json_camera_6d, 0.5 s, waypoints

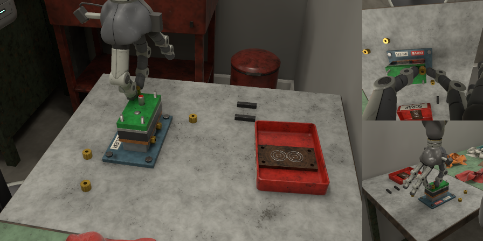R -92 -73 774, 3 80 60, 32 -58 75, 16, tips 0 -21 176, 30 122 159, 0 18 178, -30 121 160. Base. Camera 512, -3 -80 -60
{"arm": {"position": [-0.092, -0.073, 0.774], "rotation": [-0.947, -0.172, 0.273, 0.321, -0.578, 0.750], "gripper": 0.016, "thumb": [0.000, -0.021, 0.176], "index": [0.030, 0.122, 0.159], "middle": [0.000, 0.018, 0.178], "ring": [-0.030, 0.121, 0.160]}, "base": [0.000, 0.000, 0.000]}

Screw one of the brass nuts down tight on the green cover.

{"arm": {"position": [-0.092, -0.073, 0.774], "rotation": [-0.850, -0.297, 0.435, 0.526, -0.524, 0.670], "gripper": 0.000, "thumb": [0.000, -0.010, 0.172], "index": [0.030, 0.116, 0.163], "middle": [0.000, 0.002, 0.171], "ring": [-0.030, 0.117, 0.164]}, "base": [0.000, 0.000, 0.000]}
